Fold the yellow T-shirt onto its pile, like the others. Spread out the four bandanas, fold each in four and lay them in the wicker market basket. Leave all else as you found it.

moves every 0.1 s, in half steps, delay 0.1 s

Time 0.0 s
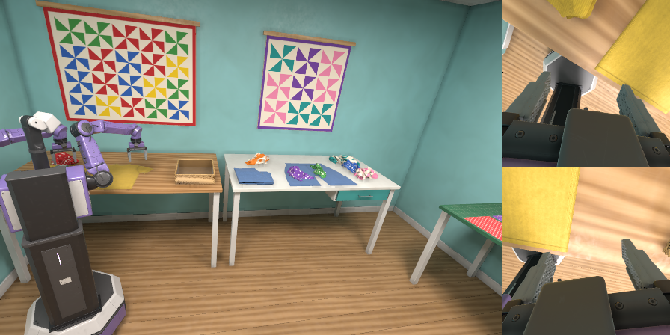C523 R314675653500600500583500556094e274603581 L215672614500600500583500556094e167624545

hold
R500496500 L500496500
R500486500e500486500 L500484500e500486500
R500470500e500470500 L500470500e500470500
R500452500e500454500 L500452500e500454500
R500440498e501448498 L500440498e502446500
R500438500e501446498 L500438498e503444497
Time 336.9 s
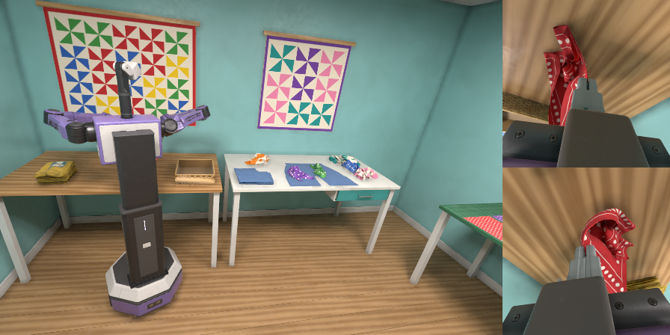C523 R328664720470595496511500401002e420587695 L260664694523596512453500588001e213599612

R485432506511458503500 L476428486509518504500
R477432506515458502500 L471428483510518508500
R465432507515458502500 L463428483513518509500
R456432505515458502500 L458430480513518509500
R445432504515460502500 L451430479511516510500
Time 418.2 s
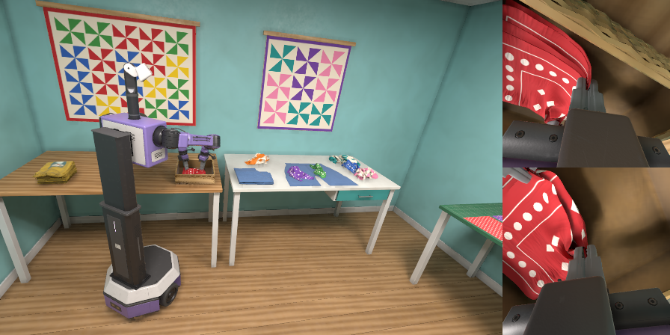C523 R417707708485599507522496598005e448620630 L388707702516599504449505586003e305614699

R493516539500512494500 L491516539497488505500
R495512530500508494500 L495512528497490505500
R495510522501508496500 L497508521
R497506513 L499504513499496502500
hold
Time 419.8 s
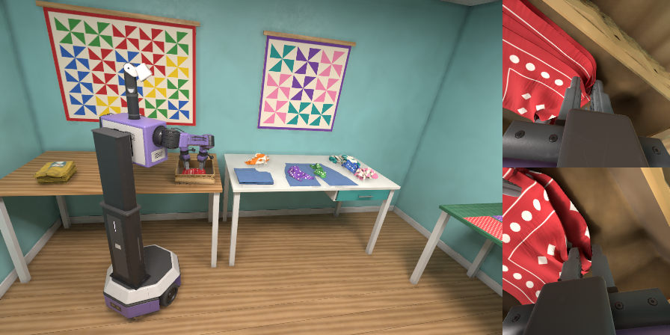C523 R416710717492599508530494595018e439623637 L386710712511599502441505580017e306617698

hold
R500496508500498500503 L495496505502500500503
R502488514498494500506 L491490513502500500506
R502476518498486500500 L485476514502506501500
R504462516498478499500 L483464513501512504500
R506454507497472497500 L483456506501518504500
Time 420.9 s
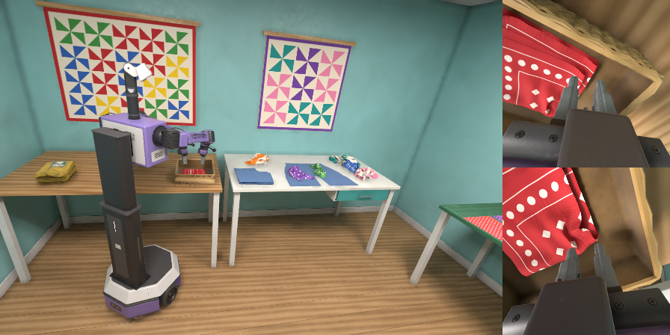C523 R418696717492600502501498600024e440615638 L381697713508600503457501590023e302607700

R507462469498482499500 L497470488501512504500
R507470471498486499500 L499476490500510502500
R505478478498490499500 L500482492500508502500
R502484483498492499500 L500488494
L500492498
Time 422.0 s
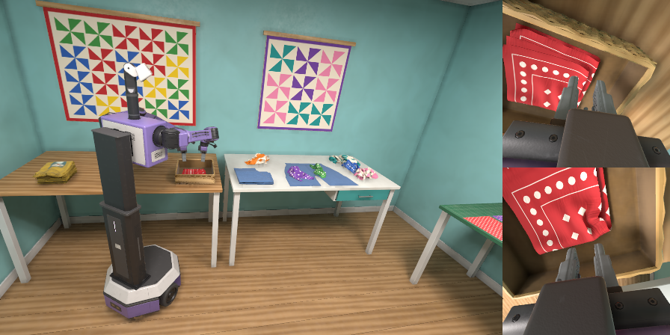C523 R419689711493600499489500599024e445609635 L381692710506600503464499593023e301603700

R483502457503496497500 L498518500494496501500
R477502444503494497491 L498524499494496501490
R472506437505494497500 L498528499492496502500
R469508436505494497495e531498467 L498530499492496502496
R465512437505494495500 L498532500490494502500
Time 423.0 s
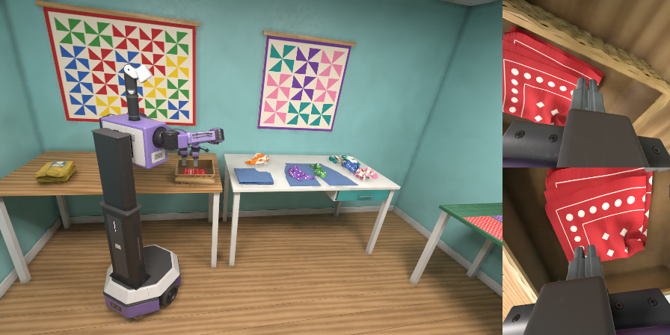C523 R407695688499600505482494598004e455609624 L380704710504600492458509590002e304614699

R472560472502498501500 L500532500498496499500
R478562477502500501495 L500530500498496499500
R482560484e494540500 L502524500
R485552489502500500500 L500520500498498499500
R488540493502500500500 L500514500
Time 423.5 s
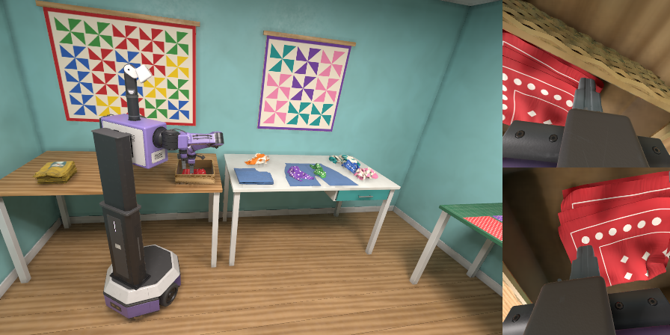C523 R402706683498600507482493598000e455615624 L380711710505599490456511589000e305618698

R491530496 L500512500
R496516499 L500506500
hold
hold
hold
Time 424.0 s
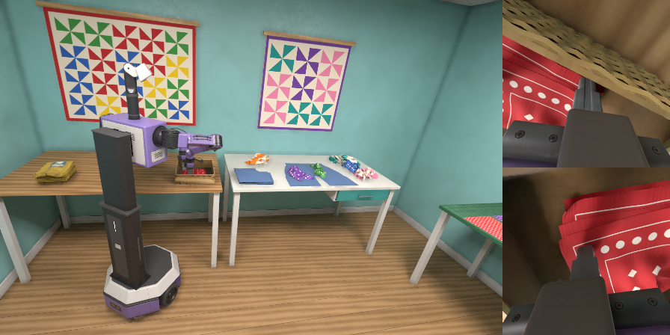C523 R400713682498600508482492598000e453619625 L380713711505599489455512589000e306619698

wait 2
R500500500 L500500500
R500502500
L500502500
R500504500
L500504500
R500504500
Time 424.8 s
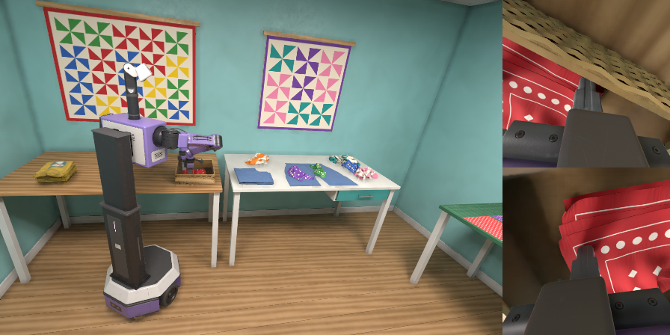C523 R400713682498600508482492598000e453619625 L380713710505599489455512589000e306619698

L500504498
R500504500
R496504499 L500504498
R491504498
R487502497 L500504500
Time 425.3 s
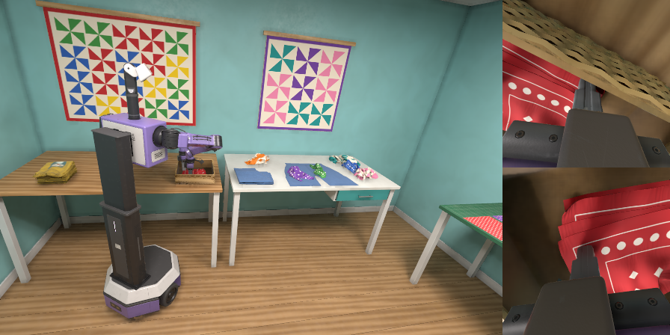C523 R400714682498600508482492598000e453620625 L380714710505599489455512589000e306620698

R485502498
R485502498 L502502500
R485504498 L502502500
R487504497 L502504500
R487504497 L500504500
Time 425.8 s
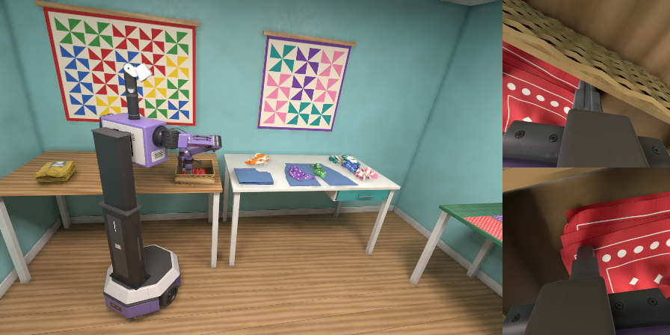C523 R397714682498600508482492598000e452620626 L380715710505599489455512589000e306620697

R485504498
R483504496 L498502500
L500504500
R491502498
hold
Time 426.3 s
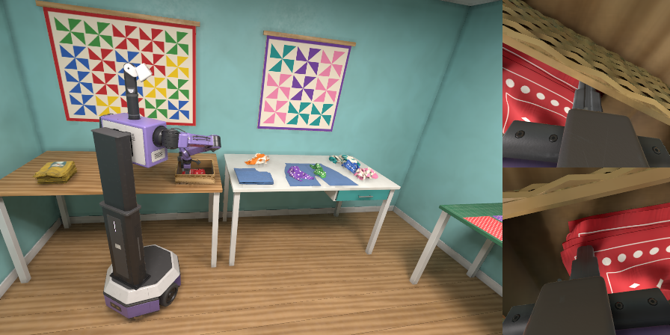C523 R394715681499600508482492598000e450621627 L380715710505599489455512589000e306621697

hold
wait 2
R496502499 L500502500
R491502498
R487504497
R485502498
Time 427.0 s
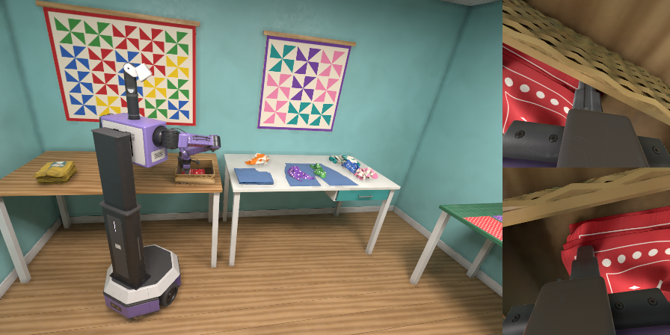C523 R393715681499600508482492598000e450621628 L381715710505599489455512589000e306621697

R489502497 L500500500
hold
hold
hold
hold
R500492500 L498490500
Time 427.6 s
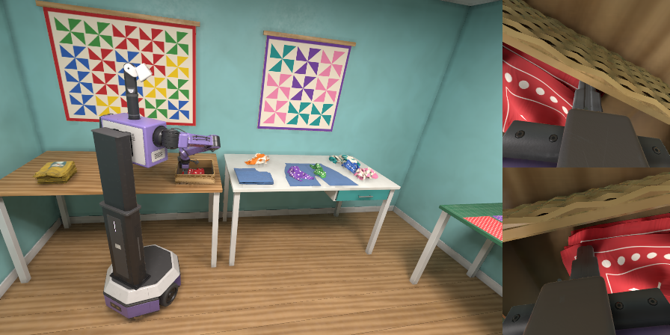C523 R391715681499600508482492598000e449621629 L381715710505599489455512589000e306620697

R500480500 L498476500
R502460500 L498456500502500500500
R505444497502498500510 L498442499502500501510
R513426495500488500509 L493424498505508503509
R520416491496478499508 L490414492507516502508
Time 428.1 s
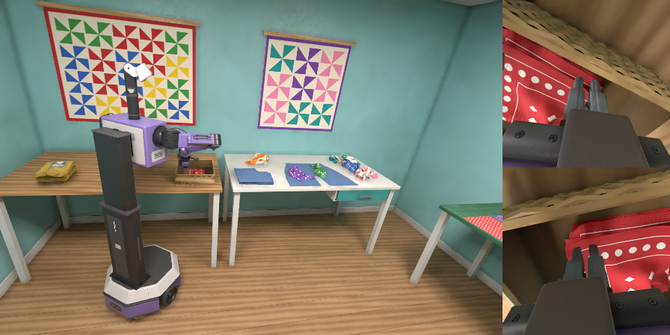C523 R392706680498600509480491598008e452616627 L380706710505599491456510589008e304614699

R532410490493470498500 L486408485509524504500
R542412485491466496512 L482410480509526504518
R551416483491466496500 L478416470509528504500
R555422482491468498504 L475422467509526504504
R551436483493474498500 L479438466507522504500
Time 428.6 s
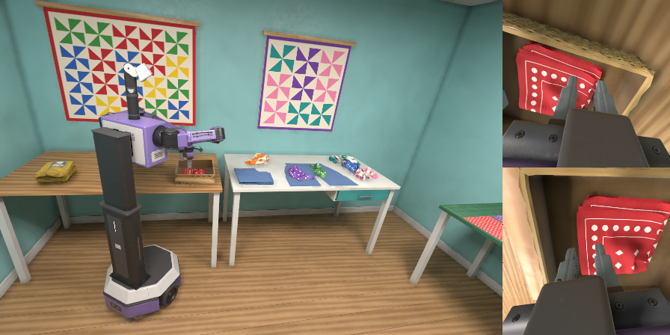C523 R401687677499600503457497590029e458603620 L376687705502600498474503596030e298599701

R544454487495480497500 L483454473505516503500
R527474491496488499500 L490476484
hold
hold
hold
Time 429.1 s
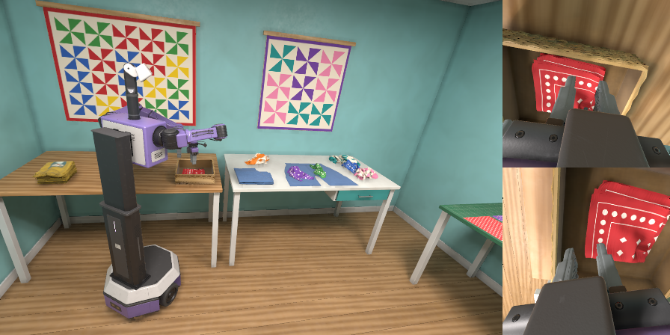C523 R407681675499600500448500586029e460599616 L374681702500600500481500598030e295594701

hold
R505494497500492500500 L499492496500504502500
R513486493500484500504 L497484495500510502504
R524474490498472500500 L494474491501518504500
R531466486496464501504 L491466490501524504500
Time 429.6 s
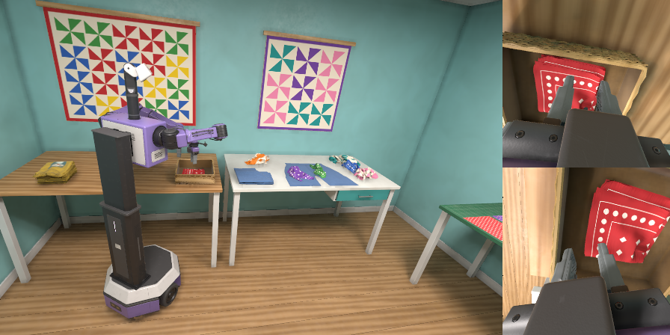C523 R408679675499600500444500583033e461598615 L373679702499600500484500599034e296593700

R535460483494458501500 L489462488501526506500
R535460483494456500500 L489460488501526506505
R535460483494456500500 L491460490501526506500
R535460485494456500505 L491460490501526504503
R536460487494456501500 L492460492501528504500
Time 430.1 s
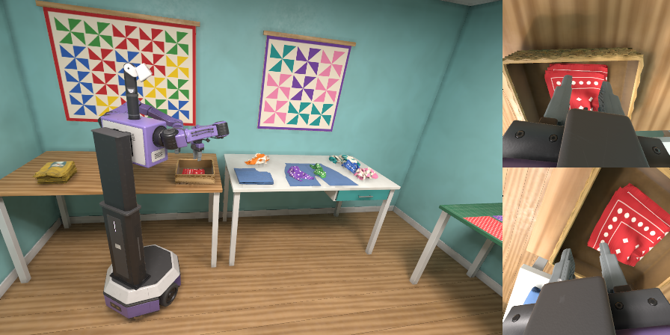C523 R417670671500600495418503558042e463592607 L371670699496600502506498600042e294586699

R536462487494456501500 L491462490501528506500
R534462487494456501500 L492462492501528506500
R534462487494456501505 L494462491501526506505
R534462487494456501500 L494462493501526504500
R534462487494456500503 L494464491501526506500
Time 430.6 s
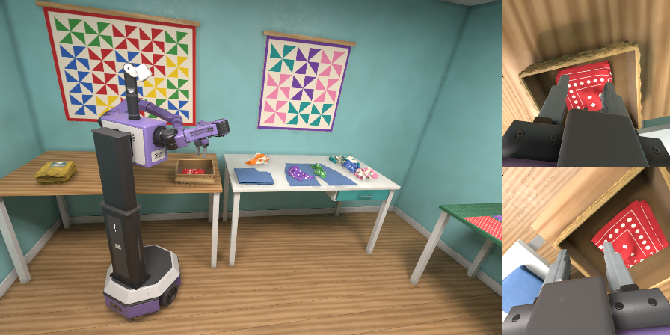C523 R424662668501600492405503530047e464588603 L370662697493600504525498597047e294581697

R534462487494456500500 L494464493501526506500
R534464489494456500500 L494464493501526506505
R534464489494456501500 L495464495501528506500
R533464492494456501505 L495466495501528504503
R531464492494456501500 L495466497501526506500
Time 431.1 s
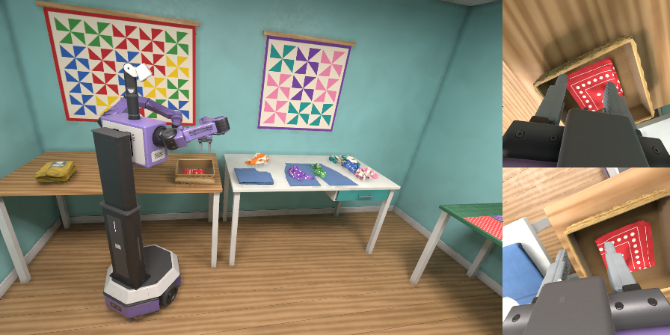C523 R432653666504599488400503494055e464583597 L368653696490599507546498589055e293575695

R532466494494458501500 L497466497501526504500
R532466496496456501500 L497466497501526506500
R532468496496456499505 L498466499501528506505
R530468496494456500500 L498466499501526506500
R530468496494456500500 L498466500501526506500
